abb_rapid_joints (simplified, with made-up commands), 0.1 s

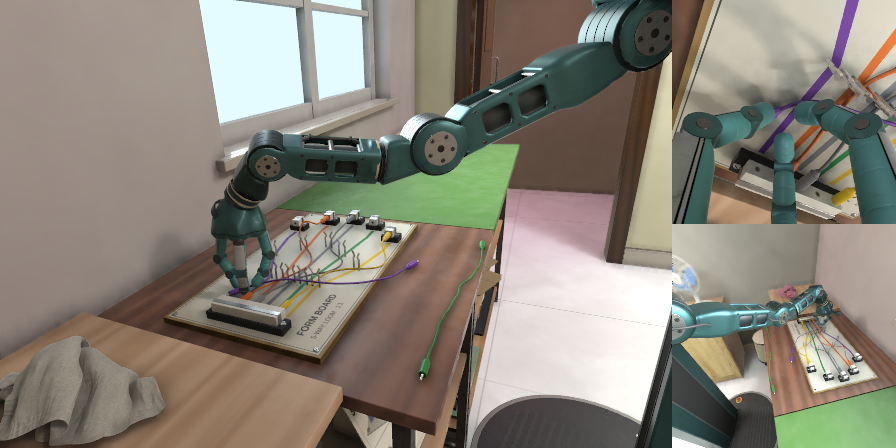R joints -43 60 39 -17 -62 -147, 564 430 33, -1 7 -100, -97 -25 -1, 21, tips 0 -18 153, 16 9 153, -17 10 152. Torso joints 547. Base. Camera 11 852 400, 58 -73 -37, -80 -60 -7
MoveAbsJ [-43.4,59.6,38.9,-17.4,-61.6,-146.7], v10, fine, tool0;
g_MoveTo 21.1;
Set_thumb [0.0,-18.2,152.9];
Set_index [16.3,9.4,152.8];
Set_middle [-16.9,9.8,152.0];
Set_torso [547.0];
Set_base [0.0,0.0,0.0];

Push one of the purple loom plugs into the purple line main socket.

MoveAbsJ [-43.5,59.5,38.7,-17.7,-61.5,-146.6], v20, fine, tool0;
g_MoveTo 21.0;
Set_thumb [0.0,-18.1,153.1];
Set_index [16.3,9.0,152.8];
Set_middle [-16.9,10.0,152.0];
